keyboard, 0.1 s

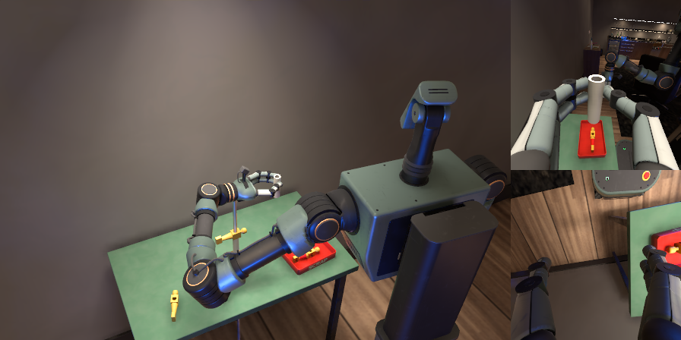R 466 1269 1297, 0 100 0, -95 0 -32, 126, tips 0 -75 146, 12 74 147, -12 74 147. L 66 994 1190, 88 11 46, 46 -2 -89, 16, tips 0 17 145, 12 -16 146, -12 -17 146. Base. Camera 1422, 0 62 78, 100 0 0

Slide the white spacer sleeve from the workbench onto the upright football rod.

L> a20 r11 w1 e1 x15
